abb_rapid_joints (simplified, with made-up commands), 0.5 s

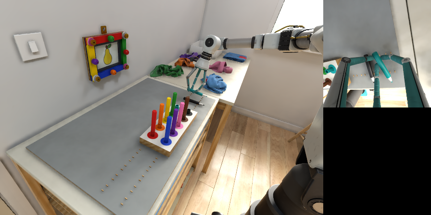R joints 36 78 -47 75 -83 69 -55, 493 -524 58, 13 21 -97, -69 -68 -24, 22, tips 0 -17 199, 16 9 199, -15 7 198. Torso joints 367. Base. Camera 234 390 529, 37 -75 -56, -86 -50 9
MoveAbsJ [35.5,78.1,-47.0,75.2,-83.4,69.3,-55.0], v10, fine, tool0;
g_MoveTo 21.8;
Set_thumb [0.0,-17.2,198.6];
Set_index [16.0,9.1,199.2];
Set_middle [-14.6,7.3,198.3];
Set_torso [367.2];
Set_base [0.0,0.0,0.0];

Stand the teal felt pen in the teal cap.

MoveAbsJ [25.1,81.3,-43.0,75.2,-57.2,64.1,-84.3], v150, fine, tool0;
g_MoveTo 7.0;
Set_thumb [0.0,-16.3,197.7];
Set_index [11.6,6.3,197.4];
Set_middle [-11.1,6.6,197.4];
